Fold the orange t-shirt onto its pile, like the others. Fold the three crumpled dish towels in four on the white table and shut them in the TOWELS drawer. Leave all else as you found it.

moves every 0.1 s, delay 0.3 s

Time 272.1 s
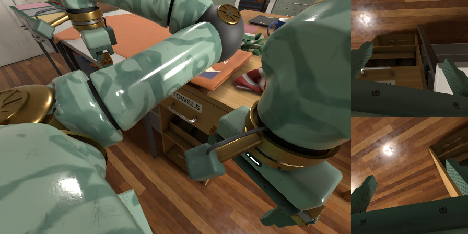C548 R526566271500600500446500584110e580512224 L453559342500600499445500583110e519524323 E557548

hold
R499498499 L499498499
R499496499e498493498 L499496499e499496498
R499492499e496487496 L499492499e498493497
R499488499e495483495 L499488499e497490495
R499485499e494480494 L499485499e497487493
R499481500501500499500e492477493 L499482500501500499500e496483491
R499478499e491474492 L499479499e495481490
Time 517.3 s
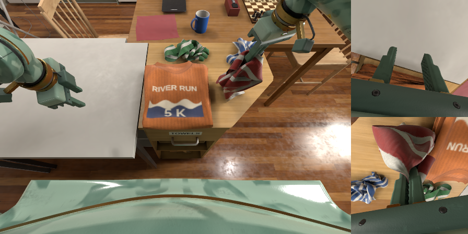C563 R559579342490598520408499461003e614553287 L426596317501597526469476592040e366546260 E500563

R500472491510497495500
R499481493507498496500
R500491496504499498500
hold
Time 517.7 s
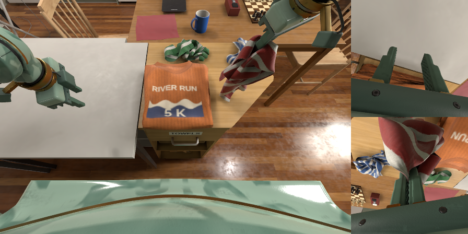C563 R559564338499593538411516458003e617544286 L426596317501597526469476592040e366546260 E500563

hold
hold
hold
hold
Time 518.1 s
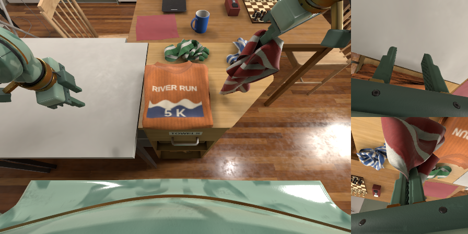C563 R559561337501591542412520458003e618541285 L426596317501597526469476592040e366546260 E500563

hold
hold
hold
R500497499 L500497499
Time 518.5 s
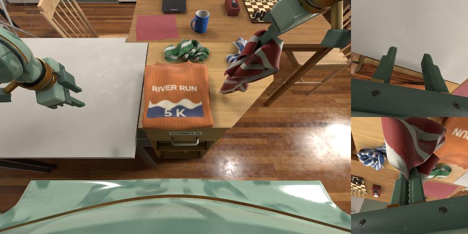C563 R559561337501591542412520458003e618541285 L426596317501597526469476592040e366546260 E500563

R500493499501500499500e501487498 L500493499e501495499
R500488499e502478495 L500489500e501491498
R500483499e502474493 L500485499e502486498
R500480499e501472493 L500481499501500500500e502483497
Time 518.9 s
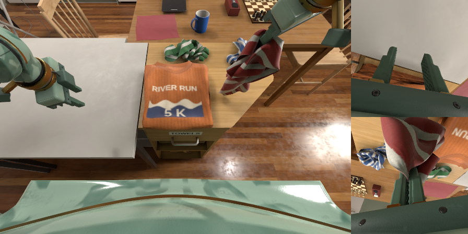C563 R559561337501591542412520458003e618541285 L426595316501597526469476592040e366546260 E500563

R500476499e500470493 L500476500e502479497
R500473499e500468494 L500473499e502477498
R500473499e499469495 L500472499e502478499
R500476499e499473495 L500476499e502480499
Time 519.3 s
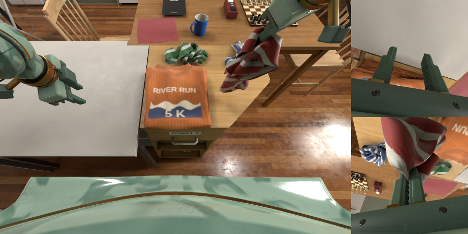C563 R559561340501590543412521458003e618538286 L426596320501596527469475592040e367548262 E500563

R500478500e499475495 L500478500e502480498
R500477500e499474495 L500478500e502479498
R500476500e499473495 L500476500e502478498
R500476499e499474496 L500477499e502478498
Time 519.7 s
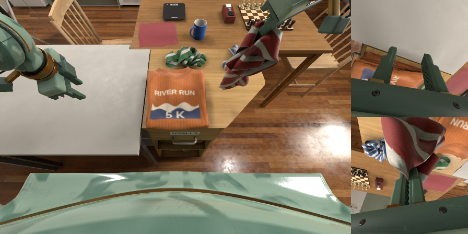C563 R559559343501590543412521458003e618535287 L426594323501596527469475592040e367548265 E500563

R500477499e499475496 L500477499e501477498
R500479500e499477496 L500479500e501479499
R500479500e499477497 L500479500e502481499
R500480500e499478497 L500481499e502481499
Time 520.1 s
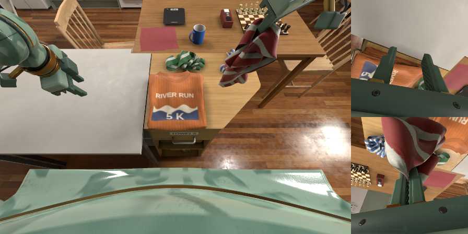C563 R559559346501590543412521458003e618533288 L426594326501596527469475592040e368549267 E500563

R500480499e499478497 L500480499e501480499
R500482499e499481497 L500482500e501482499
R500482500e499480497 L500482500e502483499
R500480500e499478497 L500480500e502480499
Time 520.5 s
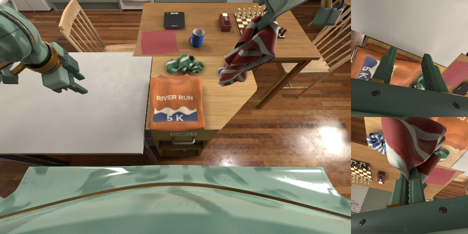C563 R559559348501590543412521458003e617532289 L426594328501596526469475592040e369549269 E500563

R500478500e499476497 L500478499e501478499
R500479499e499478498 L500480499e501480499
R500479500e499478498 L500480500e502481500
R500480500e499478498 L500480500e502481500
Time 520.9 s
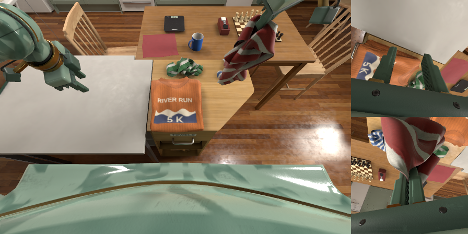C563 R559560350501590543412521458003e617532290 L426595330501596527469475592040e369549270 E500563

R500480500e499478498 L500480500e501480500
R500482499e500481498 L500482499e501482500
R500484499e500483498 L500483499e501484500
R500485500e500484499 L500485500e501485500
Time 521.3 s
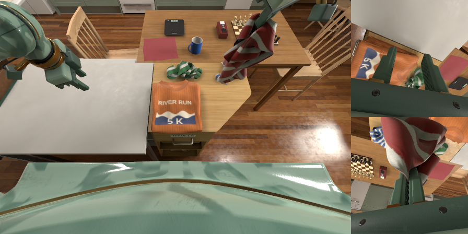C563 R559560352501590543412521458003e616531291 L426594332501596527469475592040e369549271 E500563

R500485500e499484499 L500486500e501485500
R500485500e500484499 L499485500499500500500e501486500
R500484500e500482499 L499483499e501484500
R500485499e500482499 L500484499e501484499
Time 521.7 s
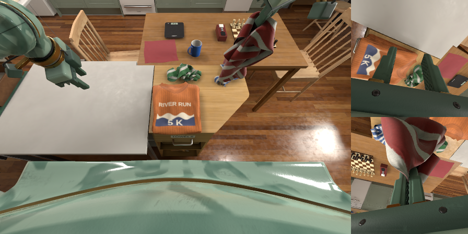C563 R559559353501590543412521458003e616529291 L426594333501596527469475592040e370548272 E500563

R500487499e500482498 L500487500e501483499
R500492499e501487498 L500492500e501488499
R500496500
R500499500
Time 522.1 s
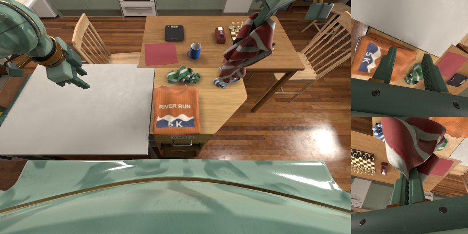C563 R559561354501590543412521458003e616530291 L426595334501597526469476592040e370549273 E500563

hold
hold
hold
hold
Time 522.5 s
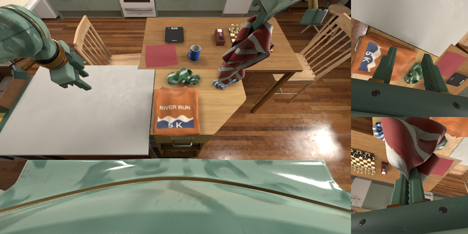C563 R559563354501590543412521458003e616529291 L426597334501597526469476592040e370549273 E500563

hold
hold
hold
hold
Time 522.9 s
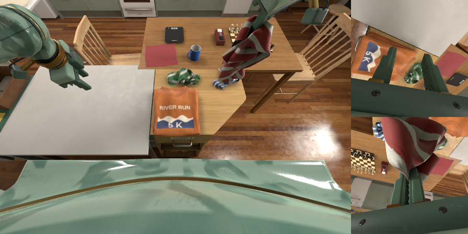C563 R559562354501590543412521458003e616529291 L426597334501597526469476592040e370549273 E500563

hold
hold
hold
hold
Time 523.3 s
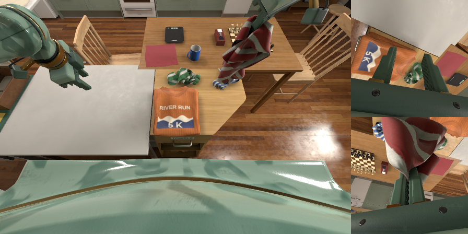C563 R559562354501590543412521458003e616529291 L426597334501597526469476592040e370549273 E500563

hold
B500501500
B500503500
B499507500
B499512500
B499517500
B498521499
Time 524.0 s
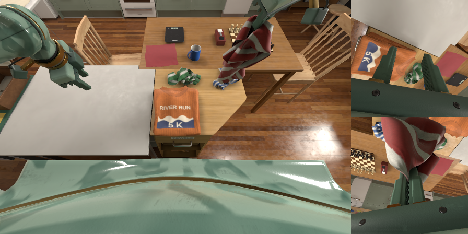C563 R559562354501590543412521458003e616529291 L426597334501597526469476592040e370549273 E500563

B498525499
B497528500
B497532500
B497536499
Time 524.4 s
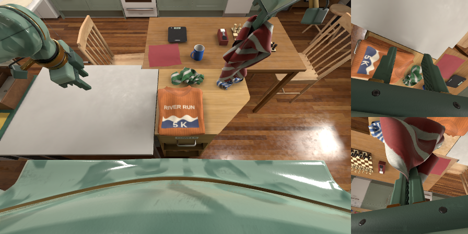C563 R559562354501590543412521458003e617529291 L426597334501597526469476592040e371549272 E500563

B497539499
B496542500
B496545500
B496547499
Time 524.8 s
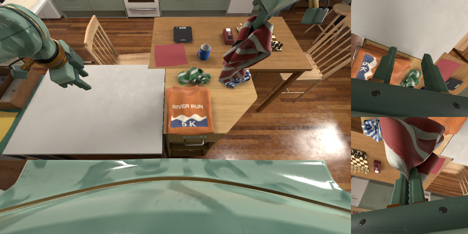C563 R559562354501590543412521458003e618529291 L426597334501597526469476592040e372549273 E500563

B496549499
B496551499
B496553499
B495553499
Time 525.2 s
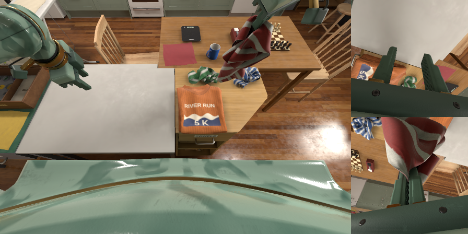C563 R559562354501590543412521458003e619529291 L426597334501597526469476592040e373549273 E500563

B495554500
B495555500
B496555499
B496554499
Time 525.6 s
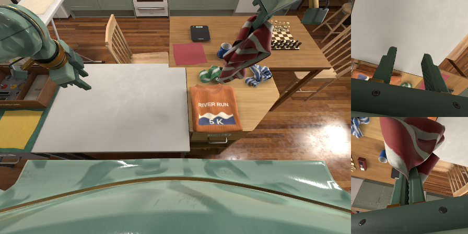C563 R559562354501590543412521458003e619529291 L426597334501597526469476592040e373549273 E500563

B496553499
B495552499
B495551499
B495549499
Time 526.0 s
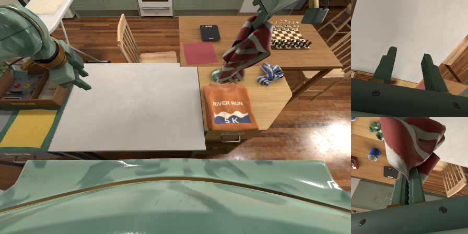C563 R559562354501590543412521458003e619529291 L426597334501597526469476592040e373549273 E500563

B496548500
B496545500
B497542499
B497539499
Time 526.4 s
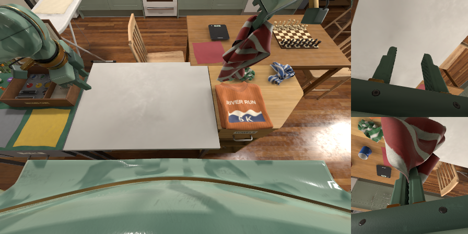C563 R559562354501590543412521458003e619529292 L426597334501597526469476592040e373549273 E500563

B497536499
B497533500
B497529500
B498525500
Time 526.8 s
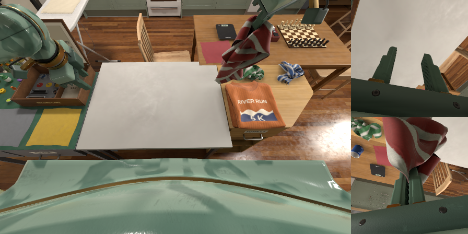C563 R559562354501590543412521458003e618529291 L426597334501597526469476592040e372549273 E500563

B498521499
B499517500
B499512500
B499508500
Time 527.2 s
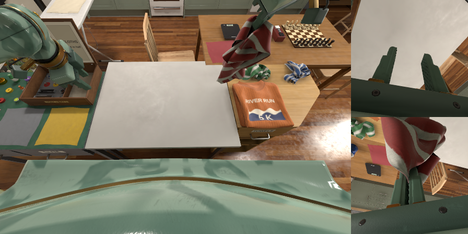C563 R559562354502590543412521458003e618529291 L426597334501597526469476592040e372549273 E500563

hold
hold
hold
hold
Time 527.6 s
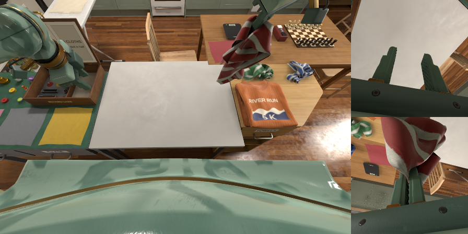C563 R559562354501590543412521458003e617529291 L426597334501597526469476592040e371549273 E500563

hold
hold
hold
hold
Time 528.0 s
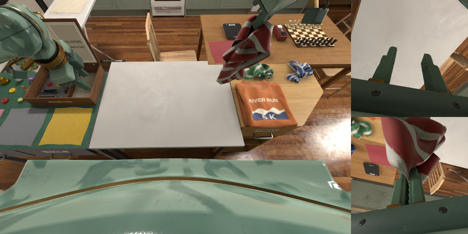C563 R559562354501590543412521458003e616529291 L426597334501597526469476592040e370549272 E500563

hold
hold
hold
hold
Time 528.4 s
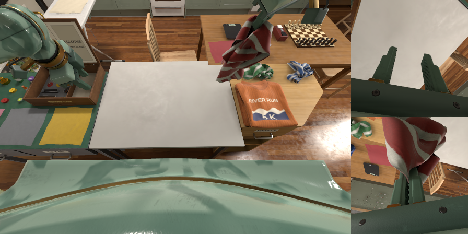C563 R559562354501590543412521458003e616529291 L426597334501597526469476592040e370549273 E500563

hold
R496504497500498499500 L503503500500501498500
R490509494499495498500 L505507500500502495503
R485515491499493497500 L507511500500503492500
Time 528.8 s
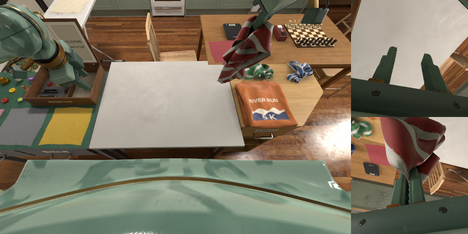C563 R559562354501590543412521458003e616529291 L426597334501597526469476592040e370549273 E500563

R481518489499492496500 L509513500500504490500
R480519487498491496500 L510515499499505489500
R480519487498490496500 L511516499499505489500
R480520488498490496500 L511515500500505489500
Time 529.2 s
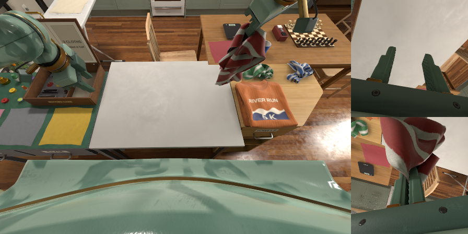C563 R555567352501591542416523451003e615530292 L428600334510596525470479593043e370550271 E500563

R480520488498490496500 L511515500500505489503
R480519487498490496500 L510515500499505489500
R480520487498490496500 L510515499499504489503
R480519488498491496500 L511515500500504489500
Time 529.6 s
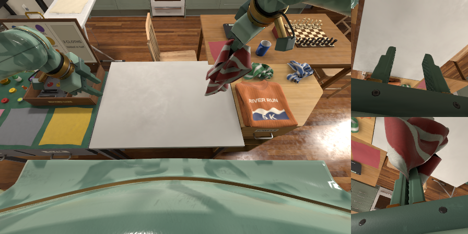C563 R546575347501592539425526439003e611534296 L433607334527594523474484595043e369553268 E500563

R480520488498490496500 L511515500500505488500
R480520488498490497500 L511515500499505489500
R481519488499491497500 L510514499499504490500
R485515490499493497500 L509511499500503491500
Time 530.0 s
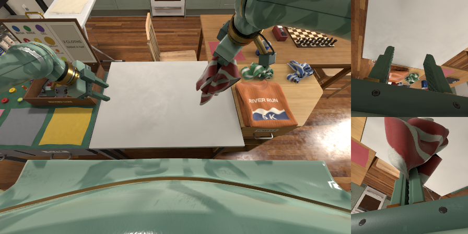C563 R537584342501593536436529429003e606537300 L437614334543588519478489597048e369556266 E500563

R489510493499495498500 L506508499500503494503
R494505496499497499500 L503504500500501497500
L501501500
L500499500500500500500
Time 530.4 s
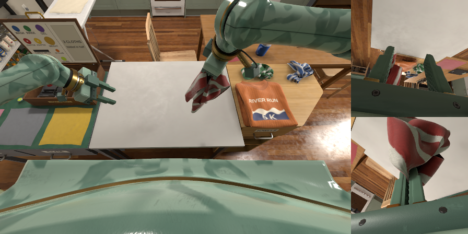C563 R530591337501594535446530421003e601541303 L441619334556581516482493598049e371561266 E500563

L500499499
hold
hold
hold
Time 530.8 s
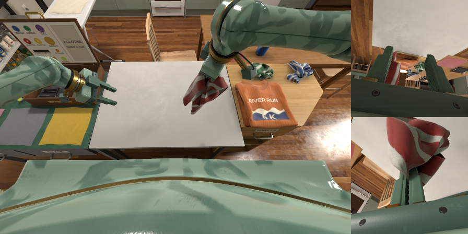C563 R529592337501594534448530420003e599542304 L441620334557580515483494598051e371562266 E500563

hold
hold
hold
hold
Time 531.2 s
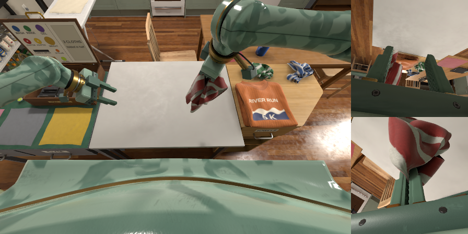C563 R529592337501594534448529420003e599542304 L442620334557580515483494598051e371562266 E500563

hold
hold
hold
hold
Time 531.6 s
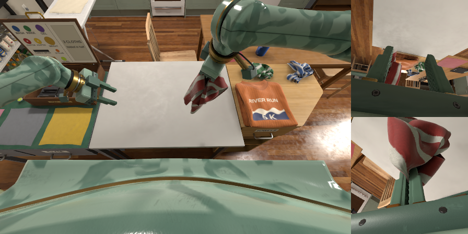C563 R529592337501594534448530420003e599542304 L442620334557580515483494598051e371562266 E500563

hold
hold
hold
hold
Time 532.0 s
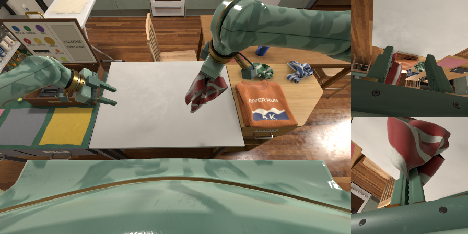C563 R529592337501594534448530420003e599542304 L442620334557581515483494598051e371562266 E500563

hold
hold
hold
hold
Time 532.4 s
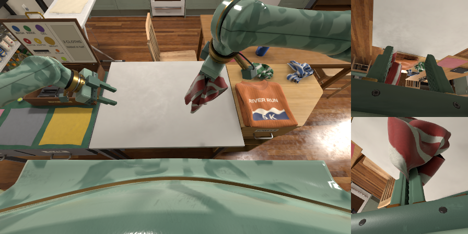C563 R529592337501594534448530420003e599542304 L442620334557581515483494598051e371562266 E500563

hold
hold
hold
hold
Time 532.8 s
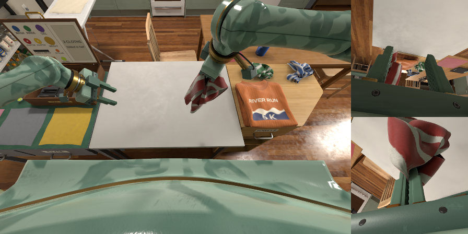C563 R529592337501594534448530420003e599542304 L442620334557581515483494598051e371562266 E500563

hold
hold
hold
R499496501501497498500 L505502500501500497500
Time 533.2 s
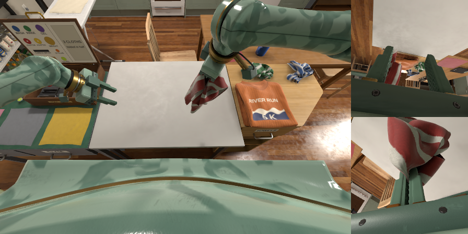C563 R529592337501594534448530420003e599542304 L442620334557581515483494598051e371562266 E500563

R498493502502494496500 L510505501501499494500
R496489504503490495500 L515508502502498491500
R495487506503488494500 L518509502503498488503
R495485506504487493500 L520510502503498487500
R495485506504487493500 L520510502503497487500
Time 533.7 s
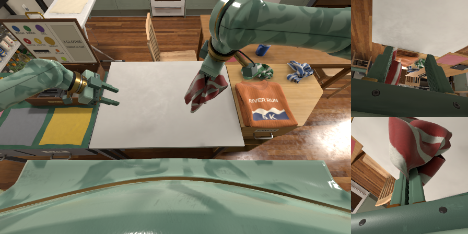C563 R529590337502593536453533418003e598541305 L444621334562577516482494598051e371563266 E500563

R495485506504487493500 L520511502503497487500
R495485506504487493500 L521510502503498487500
R495485506504487493500e494497503 L521510501503498488500
R495485506504487494500 L520510502503497488503
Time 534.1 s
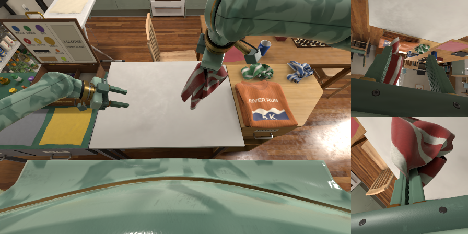C563 R527584340504591541473540413003e596537306 L453625335574564522477494597054e374570264 E500563

R495485506504487493500 L520511501503497487500
R495485506504487493500 L520510501503498487500
R495485506504487493500 L520510502503498488500
R495485507504487493500 L521510502503498488500
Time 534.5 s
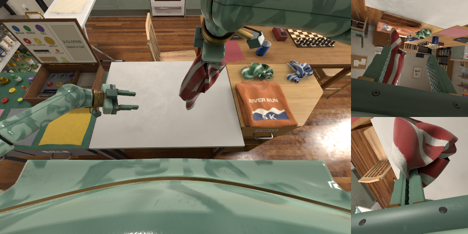C563 R524578343504588547495547412003e593536308 L461630336583548527472495596057e380579262 E500563

R495485506504488494500 L521510502503497487500
R495485506504487494500 L521510501503497487503
R496485506504487493500 L521510501503498487500
R496486506503488493500 L520509502503498488500
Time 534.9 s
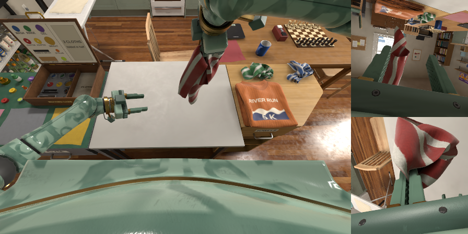C563 R522572346504585552516551415003e591533309 L469634337590531531468497595057e389591259 E500563

R496489505503490495500 L516507502502498490500
R497492503502493496500 L511505501501498493500
R499495501501496498500 L506503500
hold
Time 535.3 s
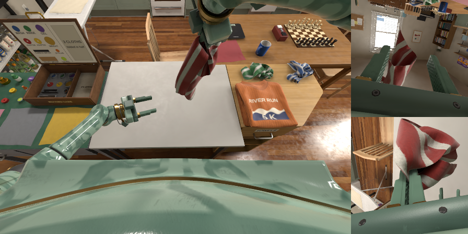C563 R520566349502583556535552422003e590531309 L477638338593513535464499593060e402601257 E500563

hold
hold
hold
hold
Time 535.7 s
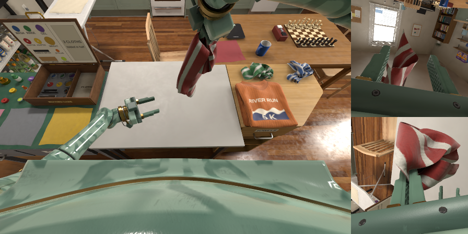C563 R520564350501582557540552425003e590531309 L480640338593508537463500593060e407604256 E500563

hold
hold
hold
hold
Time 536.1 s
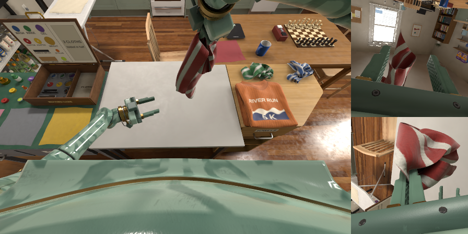C563 R520565350501582557540552425003e590531309 L480640338593509537463500593060e407604256 E500563

hold
hold
hold
hold
